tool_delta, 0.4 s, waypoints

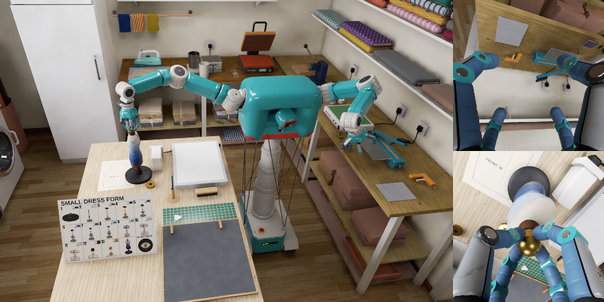R -448 941 1430, 0 100 0, 100 0 -4, 17, tips 0 -14 122, 16 0 122, 0 17 123, -15 0 122. L 668 882 1274, 55 77 32, -83 44 34, 84, tips 0 48 123, 49 0 123, 0 -49 123, -49 0 123. Base. Camera 1257, 2 60 80, 100 -4 0

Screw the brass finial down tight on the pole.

R500499501500500528485t500529476i460500462m500457459r541500460 L500500500500500500501i500500500m500500500r500500500 B500500500
